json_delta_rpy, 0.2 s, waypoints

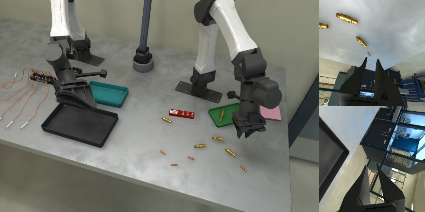R 424 33 141, 54 75 -38, -9 50 86, 22. L 282 518 80, 38 23 -90, -44 89 4, 22. Camera 861 480 763, -62 -29 -73, -42 91 0

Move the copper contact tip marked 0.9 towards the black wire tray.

{"left": {"position": {"x": 43.7, "y": 23.8, "z": -12.6}, "rotation": {"roll": 1.3, "pitch": -3.2, "yaw": 12.0}}}
